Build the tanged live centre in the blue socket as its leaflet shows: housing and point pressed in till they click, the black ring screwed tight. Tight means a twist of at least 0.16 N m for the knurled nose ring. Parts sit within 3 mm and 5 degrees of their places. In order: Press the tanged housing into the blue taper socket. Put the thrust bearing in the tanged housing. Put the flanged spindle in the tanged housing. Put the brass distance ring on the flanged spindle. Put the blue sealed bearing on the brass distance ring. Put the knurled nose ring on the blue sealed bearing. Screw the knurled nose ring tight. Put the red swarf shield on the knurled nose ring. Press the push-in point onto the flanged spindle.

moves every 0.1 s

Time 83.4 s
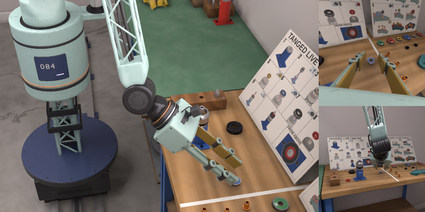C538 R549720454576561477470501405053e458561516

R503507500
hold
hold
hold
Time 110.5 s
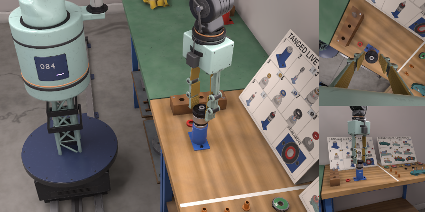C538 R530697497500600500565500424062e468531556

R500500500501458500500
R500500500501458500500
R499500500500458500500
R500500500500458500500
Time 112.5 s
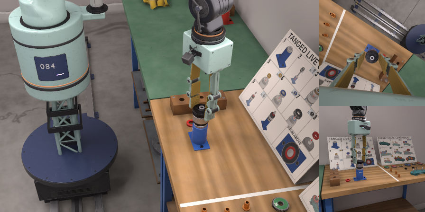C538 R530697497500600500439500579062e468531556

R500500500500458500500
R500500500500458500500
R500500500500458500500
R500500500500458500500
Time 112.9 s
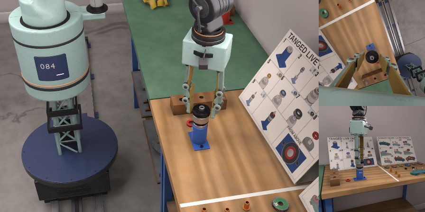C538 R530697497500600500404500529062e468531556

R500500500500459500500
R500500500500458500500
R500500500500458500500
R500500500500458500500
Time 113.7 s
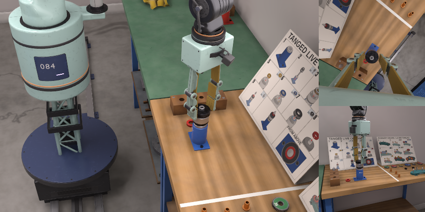C538 R530697497500600500419500441062e468531556

R500500500500501500482
hold
hold
hold
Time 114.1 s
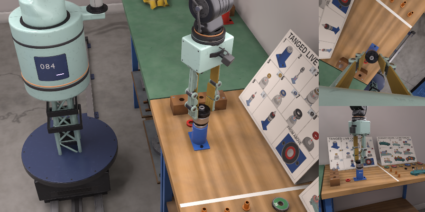C538 R530697497500600500419500442054e468531556

hold
hold
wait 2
R500501500500517500500
R500501500500534500500
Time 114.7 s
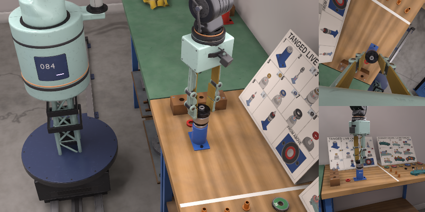C538 R530697497500600500414500449053e468531556

R500501500500542500500
R500501500500542500500
R500501500500542500500
R501501500500542500500
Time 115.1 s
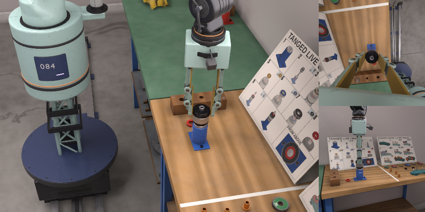C538 R530697497500600500401500516053e468531556

R501501500500543500500
R501501500500543500500
R501501500500542500500
R501501500500542500500
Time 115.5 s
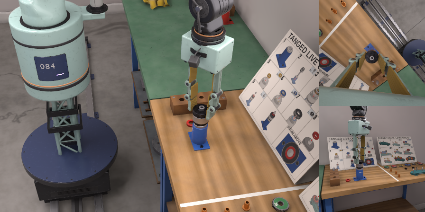C538 R530697497500600500429500570053e468531555

R501501500500542500500
R501501500500542500500
R501501500500542500500
R501501500500542500500
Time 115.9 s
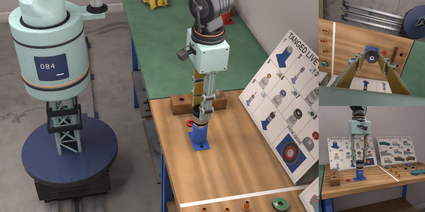C538 R530697497500600500483500599053e468531556

R501501500500542500500
R501501500500542500500
R501501500500542500500
R501501500500542500500
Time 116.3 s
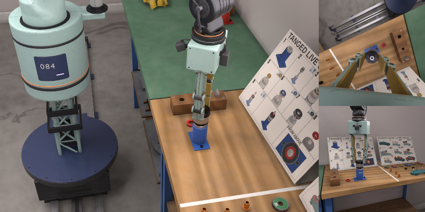C538 R530697497499600500536500593053e468531555

R501501499500542500500
R501501499500542500500
R501501499499542500500
R501501500499542500500
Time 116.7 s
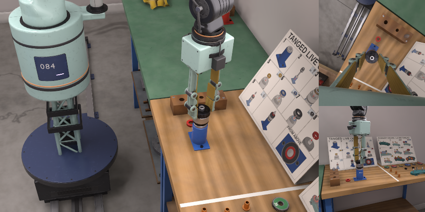C538 R530697497500600501584500555053e468531555

R501501499499542500500
R501501499500543500500
R501501499500543500500
R501501499500542500500
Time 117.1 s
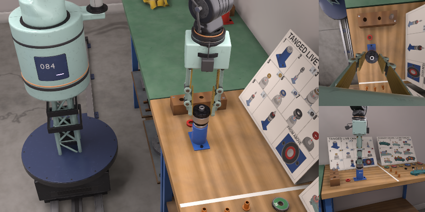C538 R530697497500600501599500488053e468531555

R501501499499542500500
R501501499499542500500
R500501499500542500500
R500501499500542500500
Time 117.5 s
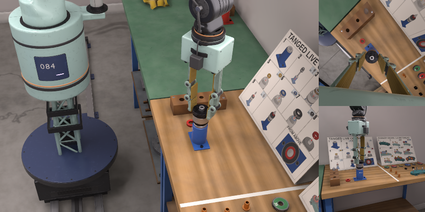C538 R530697497500600500579500438053e468531556

R500501499500542500500
R500501499500542500500
R500501499500542500500
R500501499500542500500
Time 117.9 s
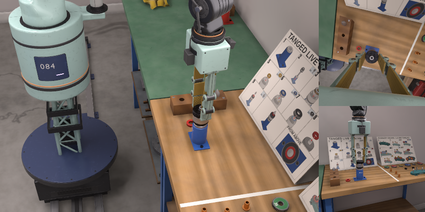C538 R530697497500600500521500402053e468531555

R500501500500542500500
R500501500500543500500
R500501500500543500500
R500501500500539500510
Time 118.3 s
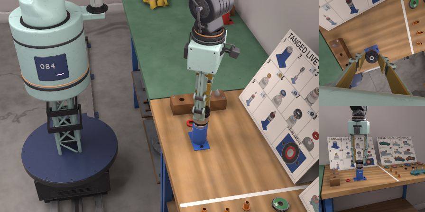C538 R530697497500600500467500405053e468531555

R500501500500525500509
hold
hold
R500500500500496500500
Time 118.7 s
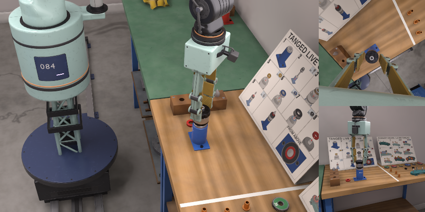C538 R530697497500600500447500415063e468532555

R500500500500483500500
R500500500500468500500
R500500500500460500500
R500500500500459500500
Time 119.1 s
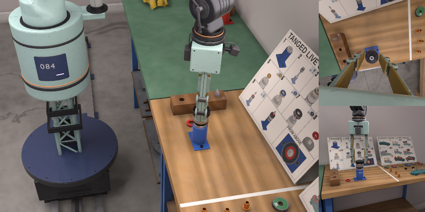C538 R530697497500600500491500400062e468532555

R500500500500459500500
R500500500500459500500
R500500500500459500500
R500500500500459500500
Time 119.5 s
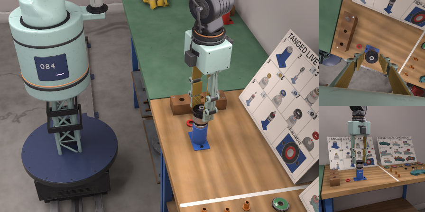C538 R530697497500600500549500413062e468531556

R500500500500459500500
R500500500501459500500
R500500500501459500500
R500500499500459500500
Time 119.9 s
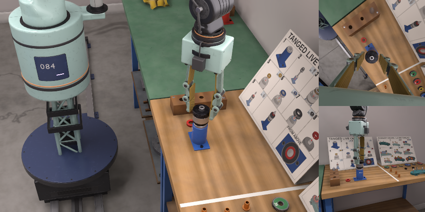C538 R530697497500600500586500449062e468532555

R500500500500459500500
R500500500500460500500
R500500500500460500500
R500500500500459500500
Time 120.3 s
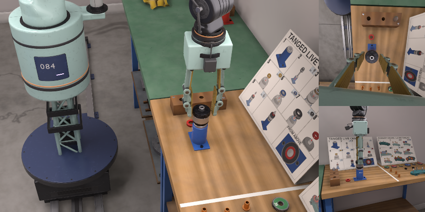C538 R530697497500600500599500514062e468532555

R500500500500459500500
R500500500500459500500
R500500500500459500500
R500500500500459500500
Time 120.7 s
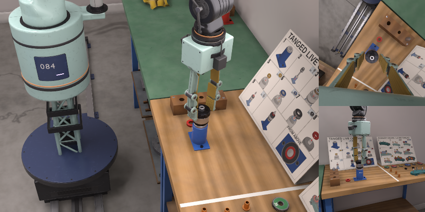C538 R530697497500600500573500568062e468531555

R500500500500459500500
R500500500500460500500
R500500500500459500500
R500500500500459500500
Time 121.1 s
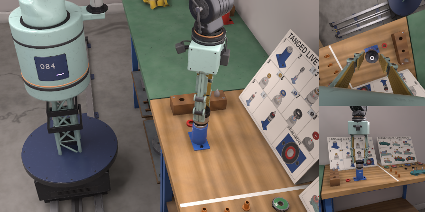C538 R530697497500600500522500598062e468531555

R500500500500459500500
R500500500500459500500
R500500500500460500500
R500500500500460500500
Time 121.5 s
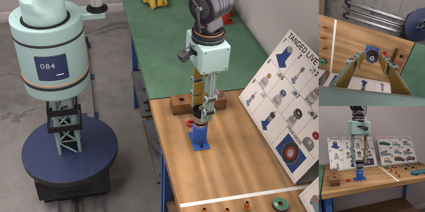C538 R530697497500600500463500593062e468531555

R500500500500459500500
R500500500500459500500
R500500500500459500500
R500500500500459500500
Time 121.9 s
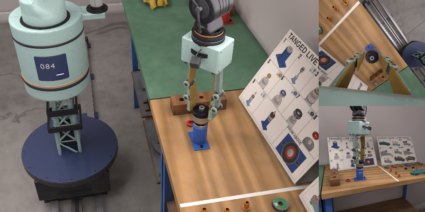C538 R530697497500600500417500555062e468531555

R500500500500459500500
R500500500500460500500
R500500500500460500500
R500500500500459500500
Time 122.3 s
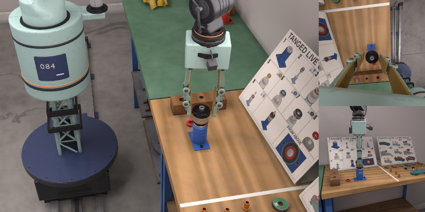C538 R530697497500600500400500499062e468531555

R500500500500459500500
R500500500500462500500
R500500500500476500500
hold
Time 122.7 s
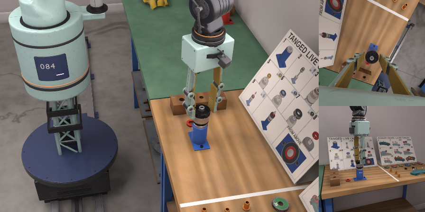C538 R530697497500600500410500456062e468531555

hold
R500500500500501500482
hold
hold
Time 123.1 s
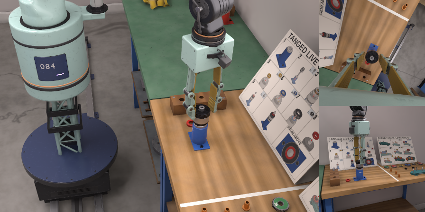C538 R530697497500600500410500456062e468531555

hold
hold
R500500500
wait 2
R500500500500516500500
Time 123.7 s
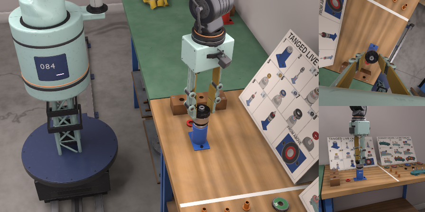C538 R530697497500600500410500456053e468531555

R500500500500532500500
R500500500500540500500
R500500500500540500500
R500500500500539500500
